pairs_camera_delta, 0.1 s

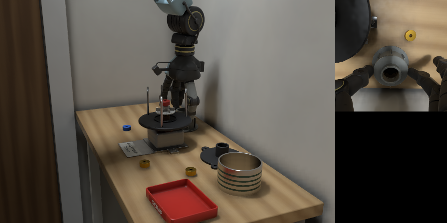R 47 -4 1161, -2 94 34, -38 -32 87, 71, tips 0 -49 176, 30 96 176, 0 45 178, -30 96 176. Camera 409, 0 -95 -31

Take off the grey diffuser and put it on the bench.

position x=-1 y=+1 z=+1 rotation rx=+0.2 ry=+0.0 rz=-0.2 thumb thumb_x=+0 thumb_y=-1 thumb_z=+0 index index_x=+0 index_y=+3 index_z=-1 middle middle_x=+0 middle_y=+0 middle_z=-1 ring ring_x=+0 ring_y=+2 ring_z=-1
